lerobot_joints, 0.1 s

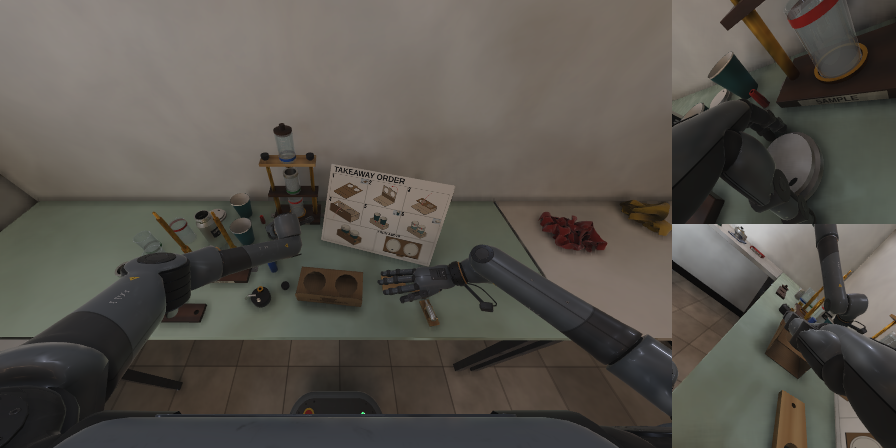R joints 2 63 -26 106 111 -57 -81, 412 -226 879, 3 28 -96, 7 96 28, 26, tips 58 103 74, 33 138 102, 6 153 101, -22 145 97. L joints 50 31 -82 61 26 -64 109, 668 211 815, 1 2 -100, -73 -68 -2, 96, tips 17 10 123, 29 -103 124, 6 -103 124, -13 -40 66. Torso joints 775. Base. Head 0 49. Camera 128 0 1527, 66 0 -75, 0 -100 0
{"right_j1.pos": 2.3, "right_j2.pos": 63.0, "right_j3.pos": -26.4, "right_j4.pos": 106.3, "right_j5.pos": 110.6, "right_j6.pos": -56.6, "right_j7.pos": -81.0, "right_grip.pos": 27, "right_thumb_x.pos": 57.8, "right_thumb_y.pos": 103.1, "right_thumb_z.pos": 73.6, "right_index_x.pos": 32.8, "right_index_y.pos": 138.4, "right_index_z.pos": 101.8, "right_middle_x.pos": 5.6, "right_middle_y.pos": 152.9, "right_middle_z.pos": 101.1, "right_ring_x.pos": -21.9, "right_ring_y.pos": 144.5, "right_ring_z.pos": 97.2, "left_j1.pos": 50.4, "left_j2.pos": 30.7, "left_j3.pos": -82.0, "left_j4.pos": 60.6, "left_j5.pos": 25.8, "left_j6.pos": -63.8, "left_j7.pos": 109.4, "left_grip.pos": 100, "left_thumb_x.pos": 16.6, "left_thumb_y.pos": 9.6, "left_thumb_z.pos": 122.8, "left_index_x.pos": 28.7, "left_index_y.pos": -102.9, "left_index_z.pos": 124.4, "left_middle_x.pos": 5.6, "left_middle_y.pos": -103.2, "left_middle_z.pos": 124.4, "left_ring_x.pos": -13.1, "left_ring_y.pos": -40.1, "left_ring_z.pos": 66.4, "t1.pos": 774.9, "forward.pos": 0.0, "left.pos": 0.0, "turn_left.pos": 0.0, "pan.pos": 0.0, "tilt.pos": 48.8}

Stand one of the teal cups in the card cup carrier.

{"right_j1.pos": 2.3, "right_j2.pos": 63.0, "right_j3.pos": -26.4, "right_j4.pos": 106.3, "right_j5.pos": 110.6, "right_j6.pos": -56.6, "right_j7.pos": -81.0, "right_grip.pos": 28, "right_thumb_x.pos": 58.8, "right_thumb_y.pos": 103.5, "right_thumb_z.pos": 73.8, "right_index_x.pos": 32.9, "right_index_y.pos": 142.5, "right_index_z.pos": 96.6, "right_middle_x.pos": 5.6, "right_middle_y.pos": 152.3, "right_middle_z.pos": 101.2, "right_ring_x.pos": -21.7, "right_ring_y.pos": 144.6, "right_ring_z.pos": 97.3, "left_j1.pos": 50.4, "left_j2.pos": 30.6, "left_j3.pos": -81.9, "left_j4.pos": 60.6, "left_j5.pos": 25.9, "left_j6.pos": -63.8, "left_j7.pos": 109.4, "left_grip.pos": 86, "left_thumb_x.pos": 16.6, "left_thumb_y.pos": 1.9, "left_thumb_z.pos": 123.8, "left_index_x.pos": 27.8, "left_index_y.pos": -97.1, "left_index_z.pos": 124.4, "left_middle_x.pos": 5.6, "left_middle_y.pos": -98.4, "left_middle_z.pos": 124.4, "left_ring_x.pos": -13.2, "left_ring_y.pos": -40.0, "left_ring_z.pos": 66.4, "t1.pos": 774.9, "forward.pos": 0.0, "left.pos": 0.0, "turn_left.pos": 0.0, "pan.pos": 0.0, "tilt.pos": 48.8}
